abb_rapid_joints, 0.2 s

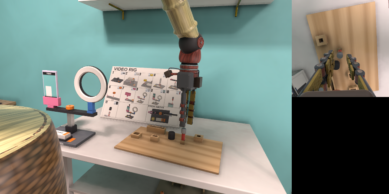R joints 33 29 32 78 0 40 72, 556 -339 905, -1 0 -100, -97 26 1, 32. Torso joints 279. Camera -148 -388 1142, 94 27 -22, 28 -96 3
MoveAbsJ [32.8,29.1,32.5,78.5,-0.2,40.1,72.5], vmax, fine, tool0;
g_MoveTo 32.1;
Set_torso [279.1];

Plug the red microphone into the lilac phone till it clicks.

MoveAbsJ [32.8,29.2,32.6,78.4,-0.3,39.6,72.6], vmax, fine, tool0;
